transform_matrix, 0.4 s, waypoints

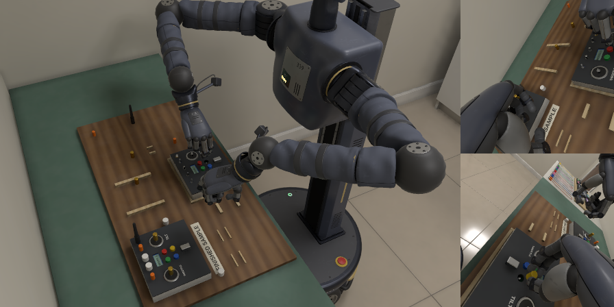R 400 -16 85, 0 5 -100, 1 100 5, 4, tips 15 37 124, 24 56 125, 6 55 125, -10 42 56, -22 42 51. L 454 215 138, 0 0 -100, -81 59 0, 15, tips 17 -25 106, 17 -68 108, 6 -44 74, -10 -40 66, -21 -39 60. Base. Camera 764 894 1018, -32 -64 -69, -90 44 1
right matrix: -1.000 0.012 0.002 0.400 0.012 0.999 0.046 -0.016 -0.001 0.046 -0.999 0.085; gripper: 0.004; thumb: 0.015 0.037 0.124; index: 0.024 0.056 0.125; middle: 0.006 0.055 0.125; ring: -0.010 0.042 0.056; little: -0.022 0.042 0.051
left matrix: -0.589 -0.808 0.002 0.454 -0.808 0.589 0.003 0.215 -0.003 0.000 -1.000 0.138; gripper: 0.015; thumb: 0.017 -0.025 0.106; index: 0.017 -0.068 0.108; middle: 0.006 -0.044 0.074; ring: -0.010 -0.040 0.066; little: -0.021 -0.039 0.060
base: 0.000 0.000 0.000

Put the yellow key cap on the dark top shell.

right matrix: -1.000 0.002 0.019 0.396 0.003 0.998 0.069 -0.014 -0.019 0.069 -0.997 0.075; gripper: 0.000; thumb: 0.017 0.048 0.121; index: 0.023 0.050 0.123; middle: 0.006 0.050 0.123; ring: -0.011 0.042 0.056; little: -0.021 0.041 0.052
left matrix: -0.589 -0.808 0.002 0.455 -0.808 0.589 0.003 0.215 -0.004 0.000 -1.000 0.138; index: 0.017 -0.067 0.108
